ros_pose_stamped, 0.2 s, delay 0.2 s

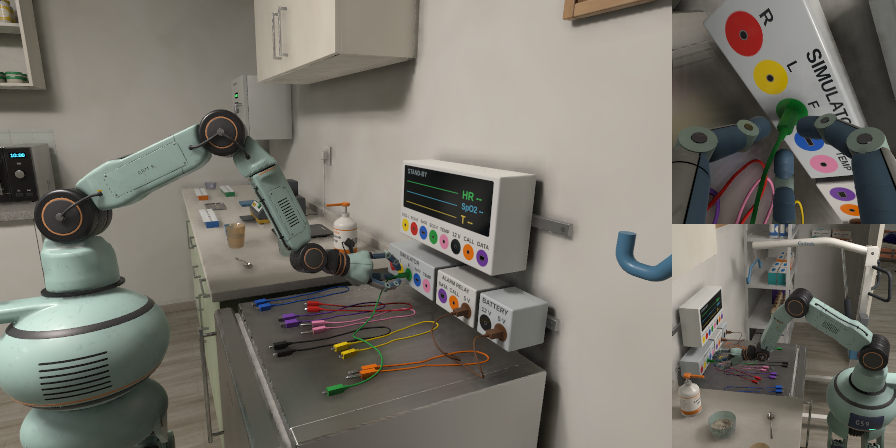R -173 -735 77, -1 -95 -31, -87 -15 48, 26, tips 0 -21 146, 18 10 146, -18 11 147. Base. Camera -1095 -196 483, 90 -36 -24, -38 -93 0
pose: {position: {x: -0.1733, y: -0.7352, z: 0.0771}, orientation: {x: 0.700, y: -0.406, z: 0.292, w: 0.509}}
gripper: {position: 0.0264}
thumb: {thumb_x: 0.0000, thumb_y: -0.0213, thumb_z: 0.1462}
index: {index_x: 0.0183, index_y: 0.0104, index_z: 0.1462}
middle: {middle_x: -0.0184, middle_y: 0.0106, middle_z: 0.1465}
base: {forward: 0.0000, left: 0.0000, turn_left: 0.000}

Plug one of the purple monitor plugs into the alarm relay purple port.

pose: {position: {x: -0.1736, y: -0.6924, z: 0.1090}, orientation: {x: 0.755, y: -0.378, z: 0.240, w: 0.480}}
gripper: {position: 0.0261}
thumb: {thumb_x: 0.0000, thumb_y: -0.0209, thumb_z: 0.1466}
index: {index_x: 0.0183, index_y: 0.0108, index_z: 0.1470}
middle: {middle_x: -0.0189, middle_y: 0.0109, middle_z: 0.1466}
base: {forward: 0.0000, left: -0.0001, turn_left: 0.000}
